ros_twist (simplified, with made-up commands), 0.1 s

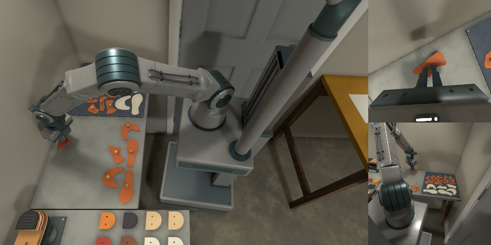R 646 158 867, 19 -5 -98, -26 -97 0, 11. Base. Camera 160 539 1687, -1 -55 -84, -99 -11 8

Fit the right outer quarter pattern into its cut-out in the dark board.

twist: {linear: {x: -0.060, y: -0.229, z: 0.004}, angular: {x: 0.00, y: -0.01, z: -0.18}}
gripper: {position: 0.000}
cmd_vel: {linear: {x: 0.000, y: 0.000}, angular: {z: 0.00}}
